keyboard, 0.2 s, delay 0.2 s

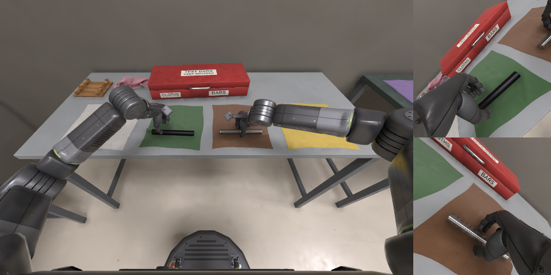R 152 514 465, -1 100 0, -4 0 100, 39, tips 15 20 124, 24 74 125, 7 74 126, -10 40 65, -21 39 58. L -178 459 440, 0 100 0, -21 0 -98, 40, tips 15 -19 124, 21 -74 125, 4 -75 125, -12 -75 122, -27 -76 109. Base. Head 0 49. Camera 1395, 0 77 64, 100 0 0

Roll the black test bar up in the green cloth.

R> r10
